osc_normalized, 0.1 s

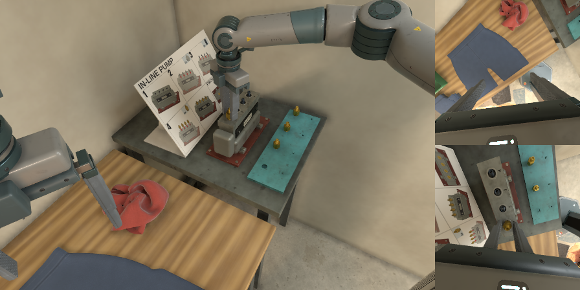R 748 -30 170, 0 0 -100, -100 -9 0, 31. L 411 437 394, 0 0 -100, 0 -100 0, 128. Base. Camera 150 325 752, 62 -31 -72, -50 -87 -5

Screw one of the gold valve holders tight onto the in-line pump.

[0.002, 0.002, -0.001, -0.001, 0.002, 0.336, 0.51, 0.000, 0.000, 0.000, 0.000, 0.000, 0.000, -1.00, 0.000, 0.000, 0.000]
